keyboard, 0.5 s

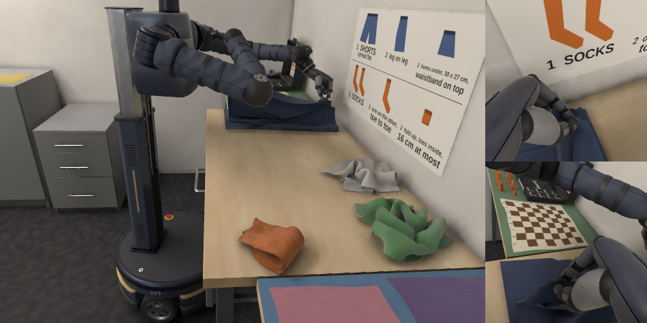R -1 282 1350, -13 95 30, 59 -17 79, 0, tips 16 36 124, 17 50 125, 7 45 63, -10 43 56, -22 42 51. L 357 352 1329, 3 86 -52, -100 0 -6, 0, tips 16 -41 124, 17 -56 125, 6 -45 62, -10 -43 56, -22 -42 51. Base. Camera 624, 2 45 89, 100 -4 0

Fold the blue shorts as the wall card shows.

R> d6 r52 s72 i1 q6 j2 L> d4 r26 s38 i6
